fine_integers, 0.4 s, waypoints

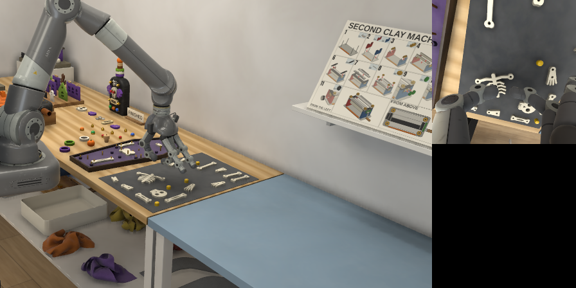R 513 -48 68, -1 0 -100, 45 -89 -1, 20, tips 0 -23 158, 30 125 157, 0 21 160, -30 125 157. Base. Camera -276 -1666 786, 50 80 -34, 86 -51 7
51273,-4825,6770,-30526,-7257,94,1980,0,-2260,15807,3034,12452,15721,0,2050,16011,-3034,12454,15719,0,0,0

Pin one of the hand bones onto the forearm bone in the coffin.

58408,-15687,4791,-29650,-10349,36,2004,0,-2279,15803,3034,12479,15717,0,2094,16016,-3034,12478,15718,3,0,-3
